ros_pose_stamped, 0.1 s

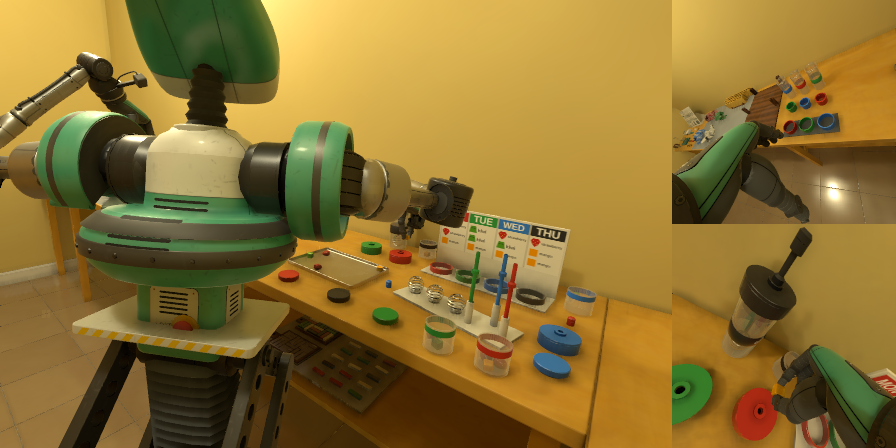R 643 -386 87, -1 0 -100, 71 -70 -1, 5, tips 15 31 124, 17 58 125, 7 44 63, -9 41 57, -21 40 52. L 378 382 340, 0 0 -100, -100 0 0, 96, tips 15 12 123, 21 -106 124, 4 -106 125, -13 -107 122, -28 -104 102. Base. Camera -507 -305 408, 96 14 -25, 15 -99 5
right_pose: {position: {x: 0.6430, y: -0.3862, z: 0.0872}, orientation: {x: -0.922, y: -0.386, z: 0.003, w: 0.002}}
right_gripper: {position: 0.0047}
right_thumb: {thumb_x: 0.0151, thumb_y: 0.0312, thumb_z: 0.1239}
right_index: {index_x: 0.0165, index_y: 0.0578, index_z: 0.1253}
right_middle: {middle_x: 0.0069, middle_y: 0.0442, middle_z: 0.0634}
right_ring: {ring_x: -0.0095, ring_y: 0.0409, ring_z: 0.0569}
right_little: {little_x: -0.0213, little_y: 0.0405, little_z: 0.0516}
left_pose: {position: {x: 0.3781, y: 0.3815, z: 0.3403}, orientation: {x: -0.707, y: 0.707, z: 0.000, w: 0.000}}
left_gripper: {position: 0.0960}
left_thumb: {thumb_x: 0.0150, thumb_y: 0.0120, thumb_z: 0.1231}
left_index: {index_x: 0.0211, index_y: -0.1057, index_z: 0.1242}
left_middle: {middle_x: 0.0040, middle_y: -0.1062, middle_z: 0.1253}
left_ring: {ring_x: -0.0125, ring_y: -0.1069, ring_z: 0.1215}
left_little: {little_x: -0.0281, little_y: -0.1044, little_z: 0.1022}
base: {forward: 0.0000, left: 0.0000, turn_left: 0.000}

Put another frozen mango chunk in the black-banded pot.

right_pose: {position: {x: 0.6657, y: -0.4285, z: 0.0868}, orientation: {x: -0.924, y: -0.382, z: 0.001, w: -0.002}}
right_gripper: {position: 0.0000}
right_thumb: {thumb_x: 0.0158, thumb_y: 0.0412, thumb_z: 0.1213}
right_index: {index_x: 0.0179, index_y: 0.0477, index_z: 0.1220}
right_middle: {middle_x: 0.0069, middle_y: 0.0452, middle_z: 0.0623}
right_ring: {ring_x: -0.0105, ring_y: 0.0419, ring_z: 0.0560}
right_little: {little_x: -0.0210, little_y: 0.0407, little_z: 0.0516}
left_pose: {position: {x: 0.3783, y: 0.3817, z: 0.3401}, orientation: {x: -0.707, y: 0.707, z: 0.000, w: 0.000}}
base: {forward: 0.0000, left: 0.0001, turn_left: 0.000}
